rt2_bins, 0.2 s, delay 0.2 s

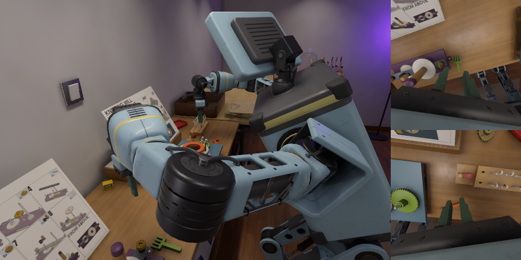R 518 -382 142, 0 1 -100, 34 -94 -1, 18. L 484 310 211, -1 -1 -100, -49 -87 1, 34. Base. Camera 168 761 620, 29 -86 -41, -95 -30 -4

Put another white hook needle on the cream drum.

0 138 97 119 128 128 106 213 128 128 128 128 128 128 177 128 128 128
